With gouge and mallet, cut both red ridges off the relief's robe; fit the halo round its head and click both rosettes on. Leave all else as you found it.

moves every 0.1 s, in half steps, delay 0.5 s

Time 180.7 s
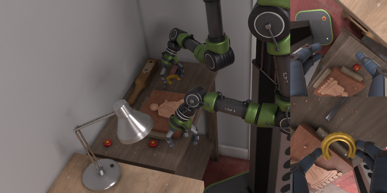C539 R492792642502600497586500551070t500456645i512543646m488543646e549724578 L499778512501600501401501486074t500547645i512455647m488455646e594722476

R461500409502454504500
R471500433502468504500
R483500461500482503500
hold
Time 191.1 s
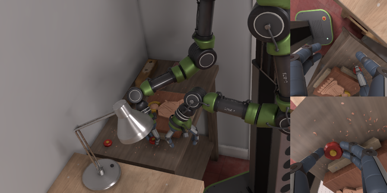C539 R462803552498600502441498581034t500461645i512511646m488514646e534724589 L499778512501600501401501486074t500547645i512455647m488455646e594722476

R498488611502562501500
R501492589500550500500
R502494563499536502500
R502496536499522502500
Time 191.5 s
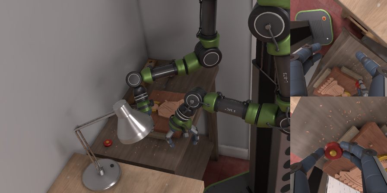C539 R460792563498600502461497592034t500461645i512511646m488514646e538725591 L499778512501600501401501486074t500547645i512455647m488455646e594722476

hold
R503498507502504501500
hold
R502500501
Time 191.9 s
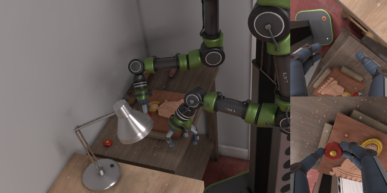C539 R458790582500600503497497600034t500461645i512511646m488514646e544725591 L499778512501600501401501486074t500547645i512455647m488455646e594722476

hold
R499502502
R490514508
R479530512
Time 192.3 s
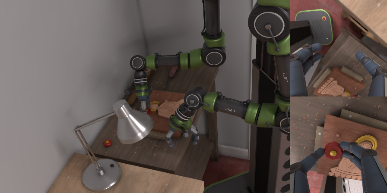C539 R458790585499600503504497600034t500461645i512511646m488514646e544725591 L499778512501600501401501486074t500547645i512455647m488455646e594722476

R474548516498500499500
R474560516
R482556512
R493546507
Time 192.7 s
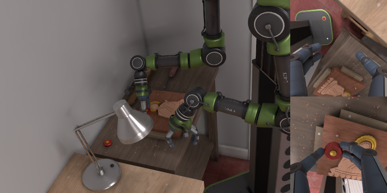C539 R458790586499600503503497600034t500461645i512511646m488514646e544725591 L499778512501600501401501486074t500547645i512455647m488455646e594722476

R499532502
R503520500
R503512500
hold
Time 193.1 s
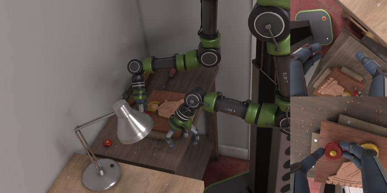C539 R454799588500600502503498600034t500461645i512511646m488514646e538725591 L499778512501600501401501486074t500547645i512455647m488455646e594722476

hold
hold
hold
R502498494t500511499i500493498m500492498
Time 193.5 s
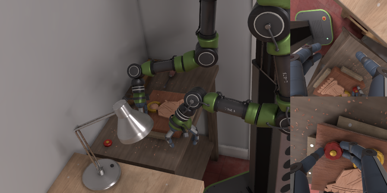C539 R453803588500600502503498600034t500461645i512511646m488514646e536725592 L499778512501600501401501486074t500547645i512455647m488455646e594722476

R501498488t500504499i500497499m500497499
R501498481t500499500i500501500m500501500
R501498478t500497500i500501499m500501499
R501490481t500495500i500501499m500501499
R503484485t500494500i500501499m500500499
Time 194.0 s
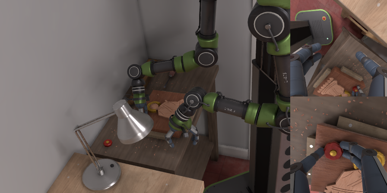C539 R453803588500600502503498600034t500461645i512511646m488514646e536725592 L499778512501600501401501486074t500547645i512455647m488455646e594722476

R504472488t500497500i500509498m500508498
R503466485t500501501i500516498m500511498
R504472473t500504501i500517498m500511498
R505484462t500506501i500509500m500506500
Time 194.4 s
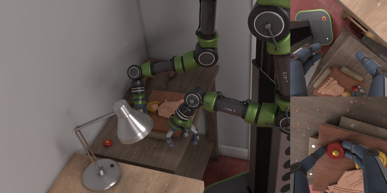C539 R453803587500600503503497600042t500460645i512517647m488521648e536725592 L499778513501600501401501486074t500547645i512455647m488455646e594722476

R504498459t500507500i500501501m500501501
R504506463t500507500
R504512476
R504516488m500499500
